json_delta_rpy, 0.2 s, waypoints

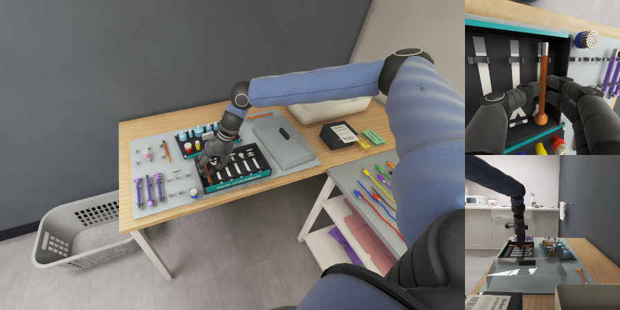R 710 -166 41, 2 40 -92, 6 91 40, 6, tips 0 -14 177, 15 14 178, -15 15 178. Camera 131 -37 759, 63 -26 -73, -38 -93 0

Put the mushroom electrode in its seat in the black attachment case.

{"arm": {"position": {"x": 0.2, "y": 0.2, "z": -0.3}, "thumb": {"thumb_x": 0.0, "thumb_y": -1.0, "thumb_z": 0.0}, "index": {"index_x": 0.0, "index_y": 1.0, "index_z": 0.0}, "middle": {"middle_x": 0.0, "middle_y": 1.0, "middle_z": 0.0}}}
